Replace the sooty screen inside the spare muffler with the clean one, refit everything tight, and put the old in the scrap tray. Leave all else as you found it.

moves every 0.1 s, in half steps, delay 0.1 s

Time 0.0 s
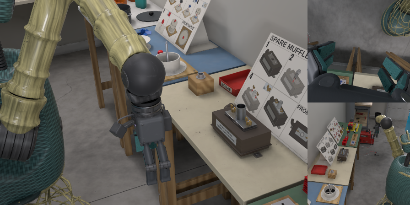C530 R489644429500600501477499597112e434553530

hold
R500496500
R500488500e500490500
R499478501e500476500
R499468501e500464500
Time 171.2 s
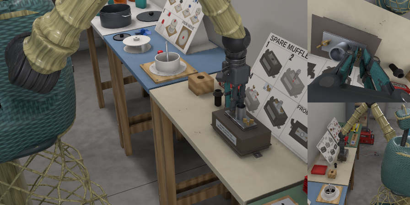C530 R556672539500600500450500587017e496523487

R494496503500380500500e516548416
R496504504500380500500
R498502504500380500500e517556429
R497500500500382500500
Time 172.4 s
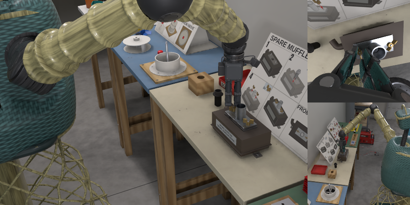C530 R554669539500600500495500400017e503553448

R500518497500448500500
R499520501500496500483e508514500
R500512503500550500500e504494510
R498504504500588500500e499476520
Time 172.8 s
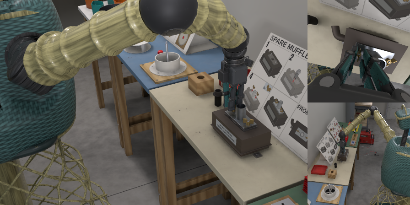C530 R555672538500600500534500406016e504558445

R498500504500604500500
R500500503500610500500
R500500503500612500500e495460534
R500500503500610500500
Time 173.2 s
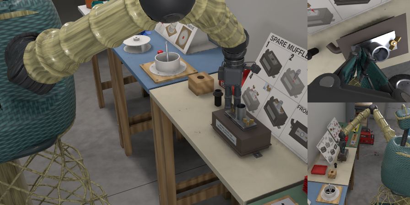C530 R555673539500600500464500407003e504551451

R501500501500610500500e493460541
R501500501500612500500
R501500501500614500500
R501500501500616500500e490452557
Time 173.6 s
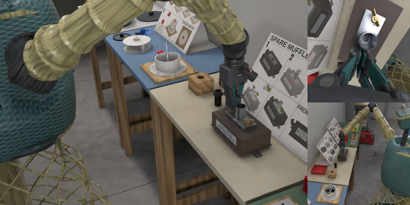C530 R555673539500600500407500463003e502542460

R501500501501616501500
R503498500501618501500
R503498500500620500500
R501498499499620499500e482450585
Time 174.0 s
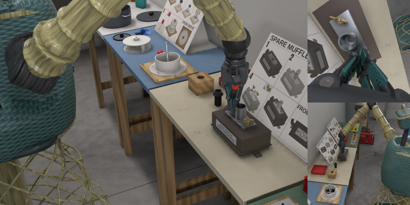C530 R556673539499600501412499547003e500532473

R501498499499602499511
R500498500499556499500
R500498500
hold
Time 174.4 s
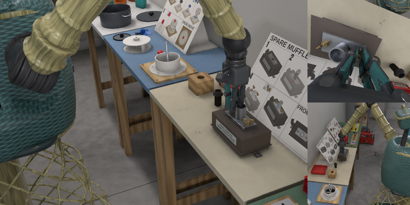C530 R556673539500600500462500593018e497524487

R500500500500500500500
hold
hold
hold
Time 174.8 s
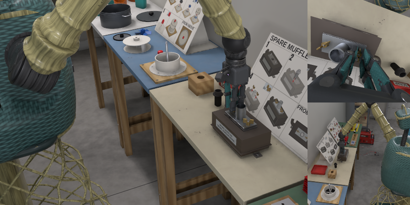C530 R556673539500600500463500593017e497524488

hold
R497482503500450500500
R497466505500400500500e499526412
R494474505500380500500e508542404
R493494504500380500500e516550419
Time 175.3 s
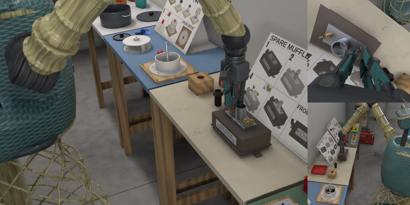C530 R555670540500600500433500574017e497526479

R494504505499382501500e518554430
R498502504499384499500e516554434
R499500501500386500500
R499498499500386500500
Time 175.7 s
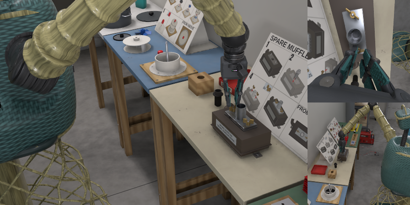C530 R555669540500600500400500495017e500537463

R500502500500388500500e511550452
R500500503500390500500
R499500499500392500500e508546461
R499498496500392500500
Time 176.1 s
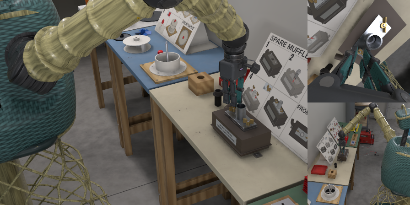C530 R555669540500600500437500422017e502547453

R499502493500394500500e505542463
R499506493500396500500
R499512496500404500500
R499518499500438500500
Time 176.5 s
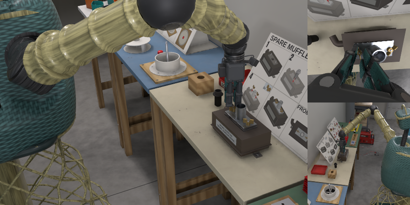C530 R555669539500600500511500401017e503556445

R500522500500484500483e507516496
R499514501500540500500e504500507
R499504501500584500500e499480517
R498498504500604500500
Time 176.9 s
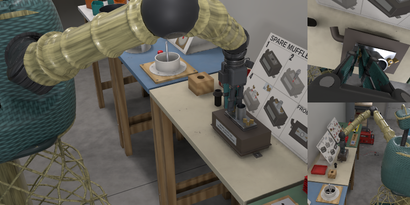C530 R555673538500600500525500403004e505558445

R500498503500608500500e496464528
R500498503500610500500
R500498503500610500500e494460535
R500498503500610500500
